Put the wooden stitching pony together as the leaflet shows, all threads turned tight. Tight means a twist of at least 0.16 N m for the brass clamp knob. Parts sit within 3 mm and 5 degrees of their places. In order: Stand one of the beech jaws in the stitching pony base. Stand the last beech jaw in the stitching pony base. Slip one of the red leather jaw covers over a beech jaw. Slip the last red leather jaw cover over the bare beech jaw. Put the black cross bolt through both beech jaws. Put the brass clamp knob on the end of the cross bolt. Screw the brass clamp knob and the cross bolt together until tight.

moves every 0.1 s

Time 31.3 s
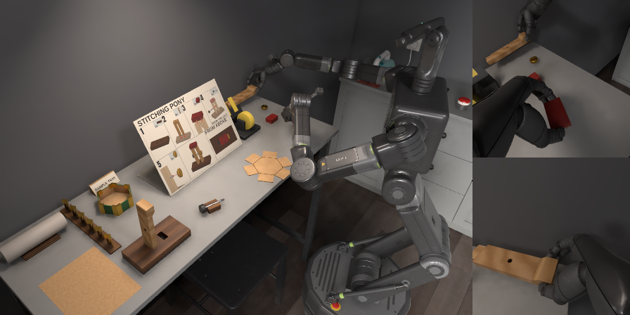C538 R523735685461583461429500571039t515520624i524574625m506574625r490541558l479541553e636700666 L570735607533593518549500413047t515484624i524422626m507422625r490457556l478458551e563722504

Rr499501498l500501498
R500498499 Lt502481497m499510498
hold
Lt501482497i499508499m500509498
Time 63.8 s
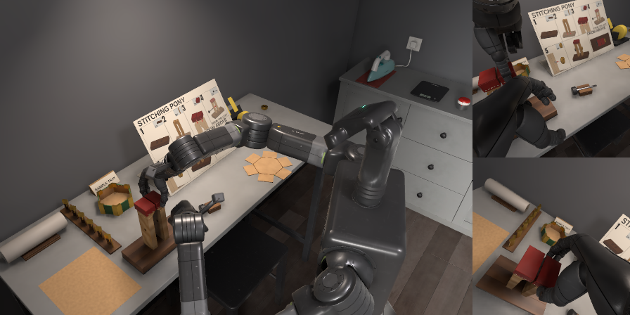C538 R442702454491599489422500563052t516513624i524580626m506579626r490543556l478542551e517675501 L474716446530587539562514423050t515486624i524421626m506421625r490460566l479460559e487720341

R502487501t500495500i500506500m500506500r500499501l500499501 L506523549505506501500m500502500
R503476503t500493500i500507500m500508500r500497503l501498503 L504523549505505502500t501488499i499507499m500506499r500499498l500500498
R507472514t500495500r500498506l501498505 L500523549506504502500t500498500i500502500m500501500r501500500l500501500
R511475528 L496523548506504501500t500502500i500498500r500500501
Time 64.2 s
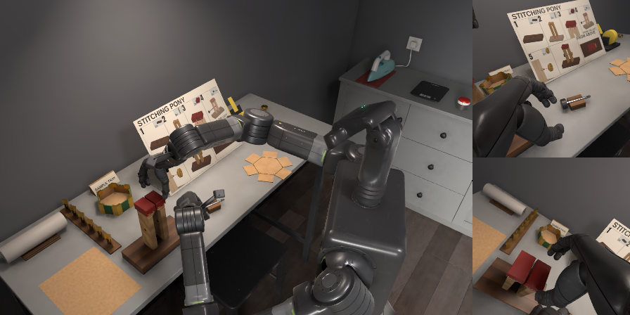C538 R443694457491599489422500563065t515506624i524587626m507587626r490540561l479539555e517671502 L475726466532584543556520420040t515480624i523426626m506424625r490460565l479461559e488726356

R514485541r500500503 L491522547505503501500r500500501
R516494545r500500502l500500502e522502535 L489520544504502501500i500498500m500499500
R514500539r500500502e520504530 L490516534504502501500
R511499528r500500502l500500502e516503522 L493511523
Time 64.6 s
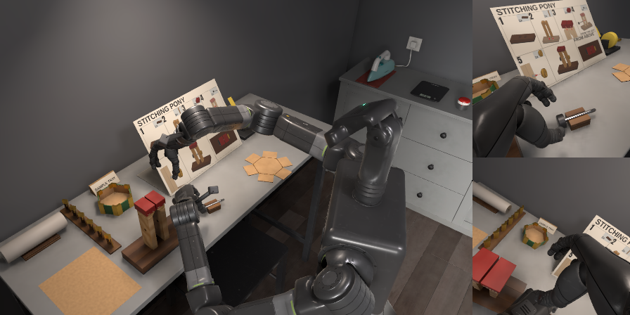C538 R449691474490599488422500563066t515506624i524587626m507587626r490540563l478539557e525671515 L471734482533582546552525418046t515484624i524423626m506423625r490460566l479461559e490728369

R506500512r500500502e509501511 L496506510
R503499502r500500502l500500502e504499504 L498501502
Re500501500 Le499502500
hold
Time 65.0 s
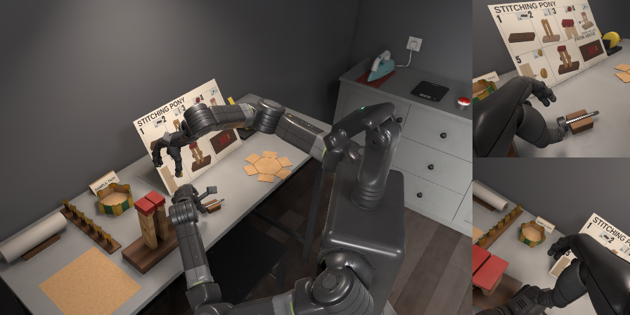C538 R450692476491599489422500563066t515506624i524587626m507587626r490540566l478539559e527672517 L470735484533582547552525419046t515484624i524423626m506423625r490460566l479461559e490729372

hold
L501502499500500500500
hold
hold
